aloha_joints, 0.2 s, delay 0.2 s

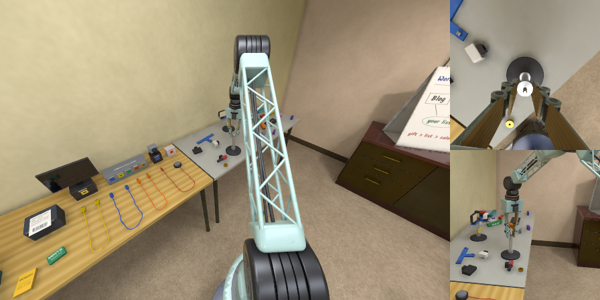R joints 41 53 74 0 52 -167, 744 -623 164, 0 0 -100, -81 -59 0, 32. Torso joints 149. Camera 43 150 812, 57 -55 -61, -69 -72 0
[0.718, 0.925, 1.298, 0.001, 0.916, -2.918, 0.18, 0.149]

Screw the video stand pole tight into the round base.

[0.718, 0.925, 1.298, -0.001, 0.916, -2.301, 0.00, 0.149]
